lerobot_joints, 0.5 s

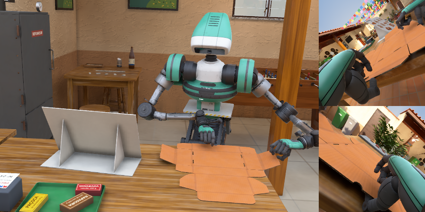R joints 33 29 -82 124 -37 -68 73, 373 78 801, 50 21 -84, 77 33 54, 31, tips 16 15 107, 16 79 107, 7 44 74, -10 40 66, -21 39 60. L joints -4 48 20 83 122 -80 -89, 424 387 820, 28 -52 -81, -38 71 -59, 8, tips 18 -31 106, 19 -64 107, 6 -44 66, -10 -41 58, -22 -41 53. Torso joints 221. Base. Camera 2045 276 1461, -93 -27 -26, -29 96 4
{"right_j1.pos": 32.8, "right_j2.pos": 29.4, "right_j3.pos": -82.4, "right_j4.pos": 124.1, "right_j5.pos": -36.8, "right_j6.pos": -67.8, "right_j7.pos": 73.1, "right_grip.pos": 32, "right_thumb_x.pos": 15.5, "right_thumb_y.pos": 15.3, "right_thumb_z.pos": 107.1, "right_index_x.pos": 15.9, "right_index_y.pos": 78.9, "right_index_z.pos": 107.5, "right_middle_x.pos": 6.5, "right_middle_y.pos": 43.6, "right_middle_z.pos": 74.2, "right_ring_x.pos": -9.7, "right_ring_y.pos": 39.9, "right_ring_z.pos": 66.3, "right_little_x.pos": -20.9, "right_little_y.pos": 39.0, "right_little_z.pos": 59.8, "left_j1.pos": -3.6, "left_j2.pos": 47.9, "left_j3.pos": 19.8, "left_j4.pos": 83.0, "left_j5.pos": 122.0, "left_j6.pos": -80.0, "left_j7.pos": -89.0, "left_grip.pos": 9, "left_thumb_x.pos": 17.8, "left_thumb_y.pos": -30.6, "left_thumb_z.pos": 105.7, "left_index_x.pos": 18.6, "left_index_y.pos": -63.8, "left_index_z.pos": 107.0, "left_middle_x.pos": 6.4, "left_middle_y.pos": -44.2, "left_middle_z.pos": 65.6, "left_ring_x.pos": -10.1, "left_ring_y.pos": -41.2, "left_ring_z.pos": 58.2, "left_little_x.pos": -22.0, "left_little_y.pos": -40.5, "left_little_z.pos": 53.0, "t1.pos": 221.0, "forward.pos": 0.0, "left.pos": 0.0, "turn_left.pos": 0.0}

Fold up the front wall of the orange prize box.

{"right_j1.pos": 32.8, "right_j2.pos": 29.6, "right_j3.pos": -82.6, "right_j4.pos": 123.7, "right_j5.pos": -37.8, "right_j6.pos": -67.2, "right_j7.pos": 73.7, "right_grip.pos": 32, "right_thumb_x.pos": 14.9, "right_thumb_y.pos": 15.4, "right_thumb_z.pos": 107.0, "right_index_x.pos": 15.9, "right_index_y.pos": 78.9, "right_index_z.pos": 107.9, "right_middle_x.pos": 6.5, "right_middle_y.pos": 43.6, "right_middle_z.pos": 74.1, "right_ring_x.pos": -10.6, "right_ring_y.pos": 39.9, "right_ring_z.pos": 66.4, "right_little_x.pos": -21.4, "right_little_y.pos": 39.1, "right_little_z.pos": 59.8, "left_j1.pos": -3.9, "left_j2.pos": 54.5, "left_j3.pos": 15.0, "left_j4.pos": 99.1, "left_j5.pos": 114.2, "left_j6.pos": -70.5, "left_j7.pos": -73.9, "left_grip.pos": 21, "left_thumb_x.pos": 16.6, "left_thumb_y.pos": -20.1, "left_thumb_z.pos": 107.5, "left_index_x.pos": 16.6, "left_index_y.pos": -73.5, "left_index_z.pos": 107.8, "left_middle_x.pos": 6.4, "left_middle_y.pos": -43.4, "left_middle_z.pos": 74.1, "left_ring_x.pos": -10.0, "left_ring_y.pos": -41.2, "left_ring_z.pos": 62.4, "left_little_x.pos": -21.1, "left_little_y.pos": -38.3, "left_little_z.pos": 57.4, "t1.pos": 220.1, "forward.pos": -0.2, "left.pos": 0.0, "turn_left.pos": 0.0}
